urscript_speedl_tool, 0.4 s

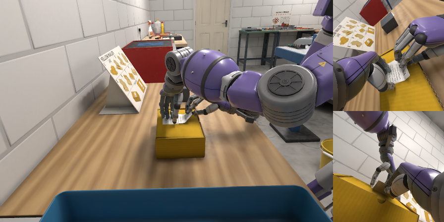R 69 311 707, -87 50 -2, -50 -86 7, 0, tips 15 41 124, 21 51 126, 5 54 125, -13 51 121. L 8 320 689, -8 99 -14, 25 -11 -96, 33, tips 14 -22 124, 21 -69 125, 4 -72 125, -13 -72 122. Base. Camera 1210, -2 39 92, 100 4 0

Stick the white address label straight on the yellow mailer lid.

speedl(in_tool([0.000, 0.000, 0.000, 0.00, 0.00, 0.00]), a=5) # right
rq_move(255) # right
set_thumb([-0.002, -0.007, 0.002]) # right
set_index([0.001, 0.005, 0.002]) # right
set_middle([0.000, 0.003, 0.001]) # right
set_ring([0.000, 0.000, 0.000]) # right
speedl(in_tool([0.000, 0.000, 0.000, 0.00, 0.00, 0.00]), a=5) # left
rq_move(152) # left
set_thumb([0.000, 0.000, 0.000]) # left
set_index([-0.001, -0.003, 0.000]) # left
set_middle([0.000, 0.000, 0.000]) # left
set_ring([0.000, 0.000, 0.000]) # left
set_base([0.000, 0.000, 0.000])
